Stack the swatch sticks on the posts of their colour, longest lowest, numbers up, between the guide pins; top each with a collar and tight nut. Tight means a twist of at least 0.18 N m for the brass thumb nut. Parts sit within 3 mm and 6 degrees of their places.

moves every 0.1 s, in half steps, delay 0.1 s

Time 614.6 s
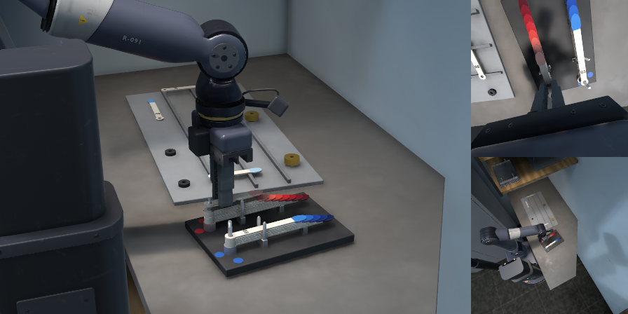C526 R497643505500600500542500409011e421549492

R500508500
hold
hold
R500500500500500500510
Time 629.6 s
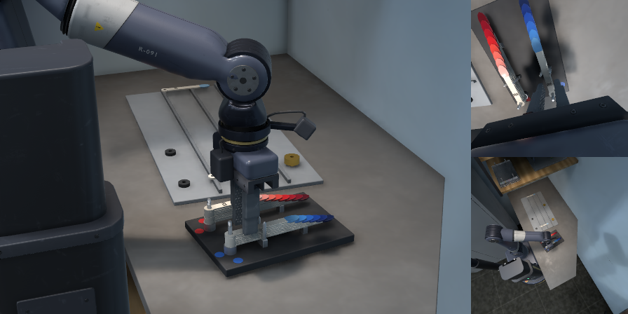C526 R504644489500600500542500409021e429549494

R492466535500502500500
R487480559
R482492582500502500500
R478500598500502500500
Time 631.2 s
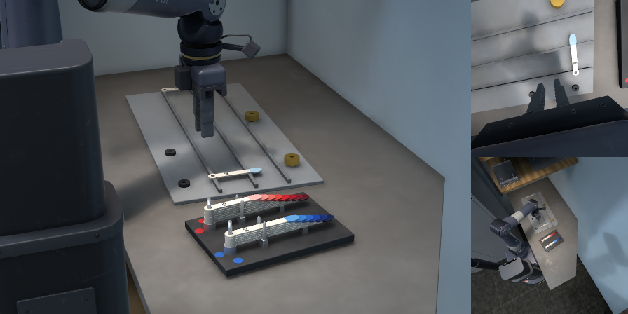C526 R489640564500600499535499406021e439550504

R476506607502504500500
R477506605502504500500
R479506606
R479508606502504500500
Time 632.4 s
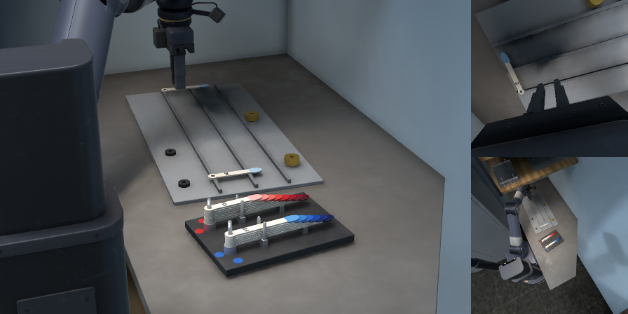C526 R475644633500600499527499404021e449574554

R487506561
R490508547
R494506529
R497506514
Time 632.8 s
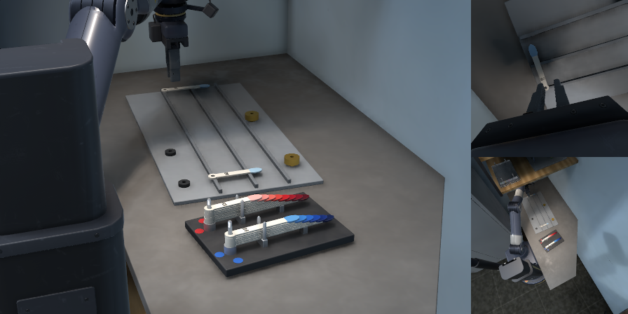C526 R472645648500600500527500404021e449587566

hold
R500500500
hold
hold
hold
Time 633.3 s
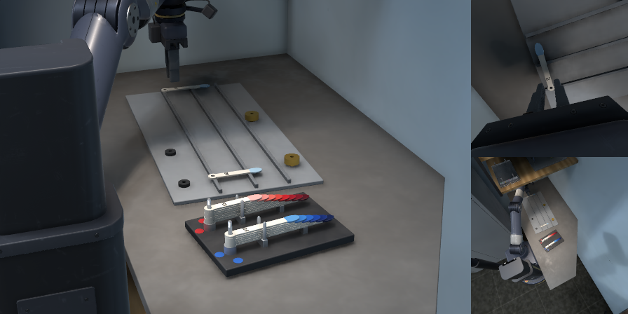C526 R471647650500600500527500404021e449590568

hold
R499496496
hold
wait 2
R502508500
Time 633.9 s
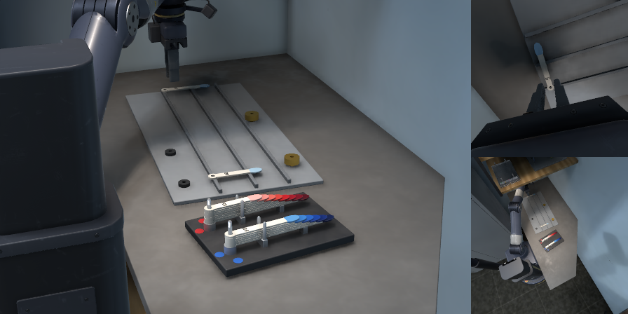C526 R471646649500600500527500404021e449589568

R506520501
R506526501
R504524499
R500518498
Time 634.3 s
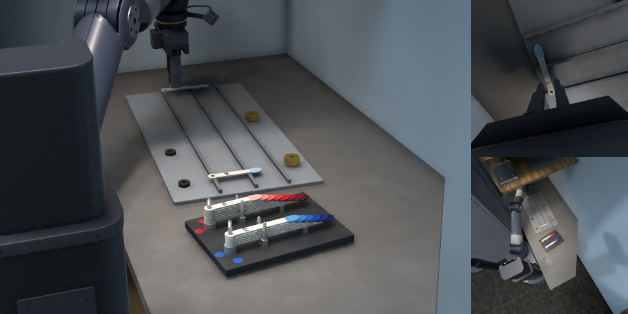C526 R472651650500600500527500404021e450590568

R500510498
hold
R500500498
R500500498500502500479
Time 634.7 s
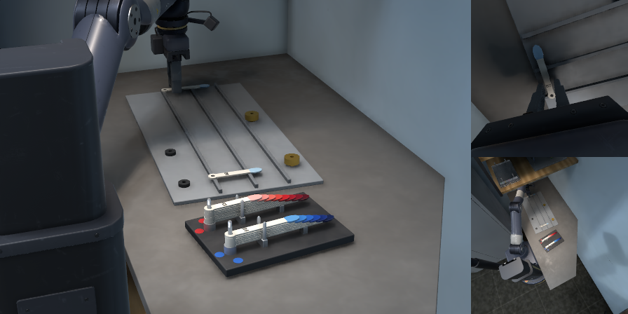C526 R472653650500600500527500404021e450591569

hold
R500498498500500500500
hold
hold
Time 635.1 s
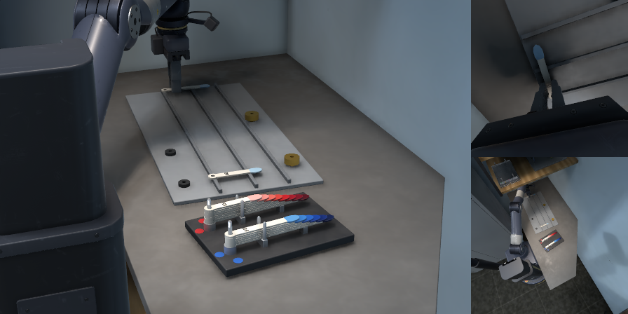C526 R472653650500600500526500404011e450591569

hold
R498486498
R500472492
R506462471
R512458447
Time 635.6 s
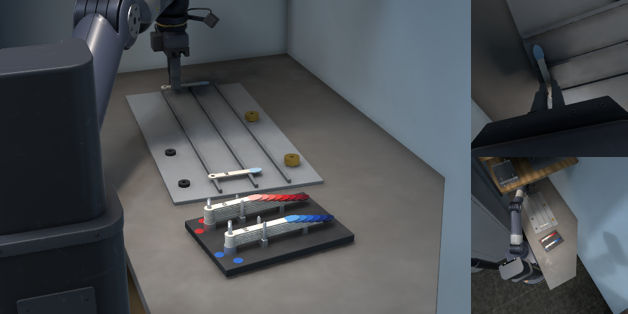C526 R472650649500600500526500404011e450590568

R517464422500498500500
R520478402
R522486392500496500500
R524490393
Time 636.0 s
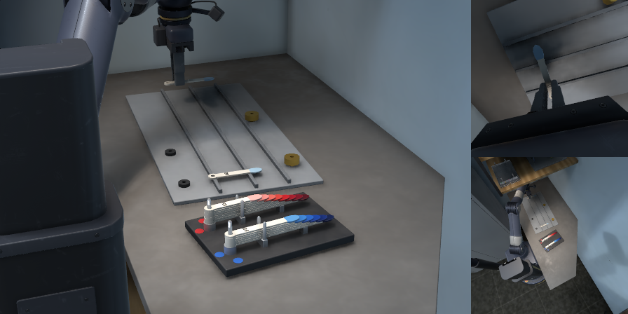C526 R476644634500600500527500404011e449574554

R524492391498498500500
R523492388498496500500
R522492390
R524492391500496500500
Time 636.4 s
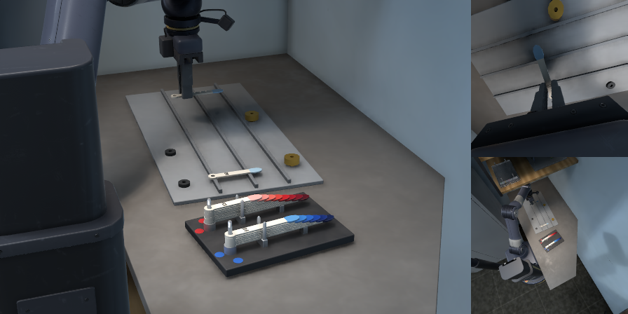C526 R480642610500600500530500405011e448560536

R524494393
R524494393498496500500
R522492392
R523492395498496500500
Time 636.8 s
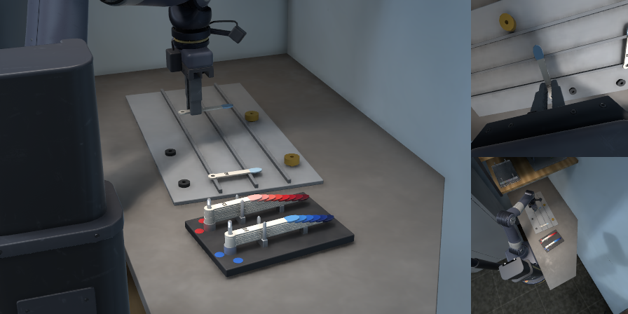C526 R485641586500600501533501405011e445553518

R524492393498496500500
R524492393498496502500
R524494393498496500500
R524494393498496500500
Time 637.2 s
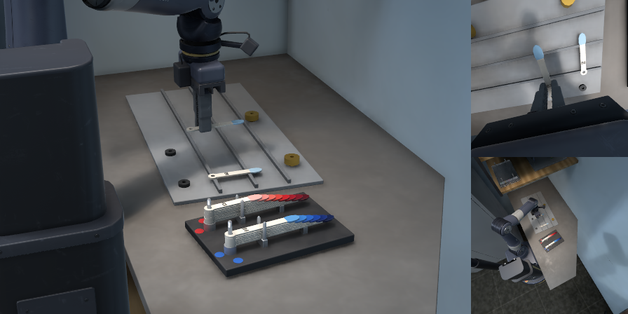C526 R489640563500600500535501406011e439550504

R524492393498496500500
R524492393498496500500
R524494393
R526494393498496500500
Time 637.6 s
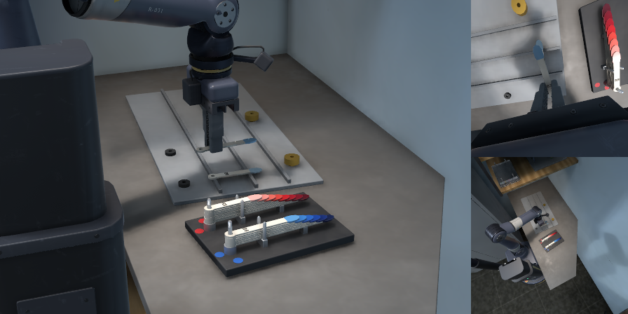C526 R494638540500600501538501408011e430549494

R526492393
R524492393498498500500
R524494393498498500500
R525494397498496500500
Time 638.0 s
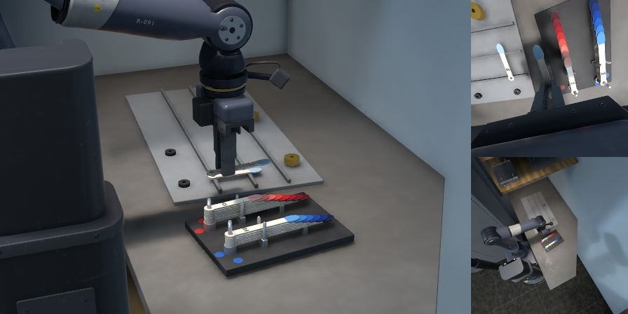C526 R499637516500600501540501408011e424549492

R523494407
R520498418
R517504434
R513508452
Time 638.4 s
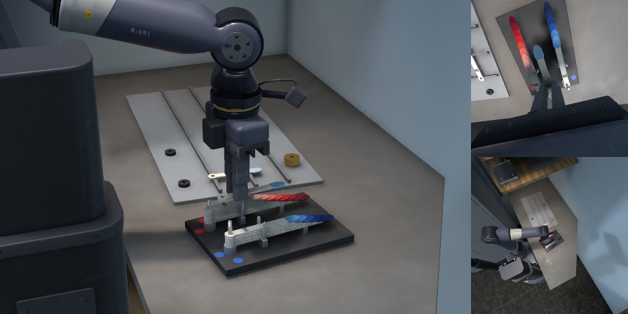C526 R502637496500600501542501409011e423549494

R510512474
R505514489
hold
hold
